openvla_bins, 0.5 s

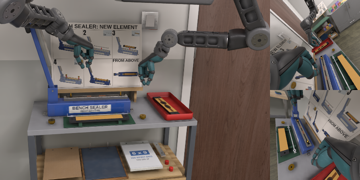R 49 -32 1352, -3 100 4, -81 -5 59, 0, tips 16 38 123, 16 54 124, 6 44 72, -10 40 65. L -205 -103 1256, 2 89 45, -91 20 -36, 0, tips 15 -35 124, 16 -56 124, 6 -44 73, -10 -41 66. Base. Camera 504, 4 -95 -29

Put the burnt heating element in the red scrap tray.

82 134 136 173 34 130 4 128 127 129 128 130 129 128 128 127 127 128 128 78 186 153 197 127 166 2 127 132 130 127 123 130 128 128 130 128 128 130 128 128 128
